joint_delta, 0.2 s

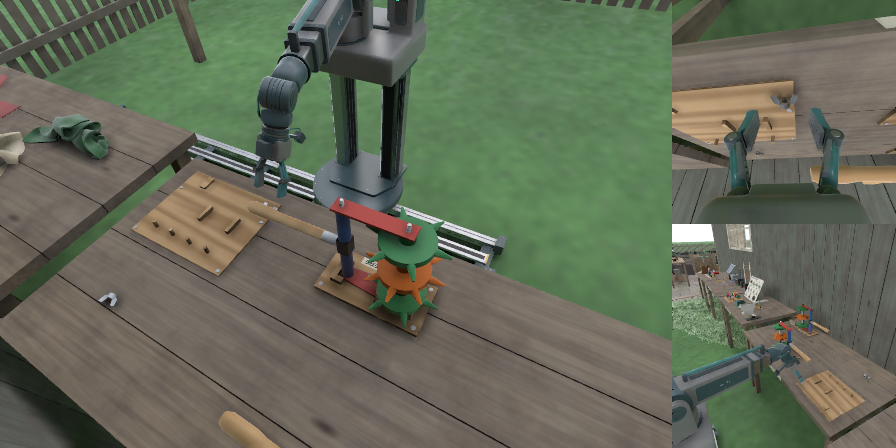R joints -14 86 34 34 -8 -62 20, 657 122 828, 42 -3 -91, 7 100 0, 64. Torso joints 583. Base. Camera 1124 645 1465, -53 -38 -76, -51 86 -7

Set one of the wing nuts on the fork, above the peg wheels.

R505467509509500533500500 B500500500
